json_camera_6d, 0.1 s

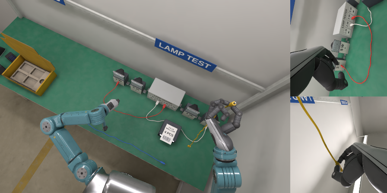R 259 17 557, 51 -84 -19, -83 -54 15, 1, tips 18 35 106, 19 58 108, 7 45 63. L -213 51 1143, -33 0 94, -77 58 -27, 15, tips 17 -26 106, 17 -68 107, 6 -43 74. Base. Camera 1289, 6 -35 -93
{"right": {"position": [0.259, 0.017, 0.557], "rotation": [0.225, -0.080, 0.971, -0.830, -0.538, 0.148], "gripper": 0.001, "thumb": [0.018, 0.035, 0.106], "index": [0.019, 0.058, 0.108], "middle": [0.007, 0.045, 0.063]}, "left": {"position": [-0.213, 0.051, 1.143], "rotation": [0.543, 0.818, 0.190, -0.771, 0.576, -0.272], "gripper": 0.015, "thumb": [0.017, -0.026, 0.106], "index": [0.017, -0.068, 0.107], "middle": [0.006, -0.043, 0.074]}, "base": [0.000, 0.000, 0.000]}

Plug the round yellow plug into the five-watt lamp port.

{"right": {"position": [0.258, 0.017, 0.557], "rotation": [0.225, -0.080, 0.971, -0.830, -0.538, 0.148], "gripper": 0.000, "thumb": [0.019, 0.039, 0.105], "index": [0.019, 0.054, 0.106], "middle": [0.007, 0.045, 0.063]}, "left": {"position": [-0.213, 0.051, 1.143], "rotation": [0.543, 0.818, 0.190, -0.771, 0.576, -0.272], "gripper": 0.016, "thumb": [0.017, -0.026, 0.106], "index": [0.017, -0.068, 0.107], "middle": [0.006, -0.043, 0.074]}, "base": [0.000, 0.000, 0.000]}
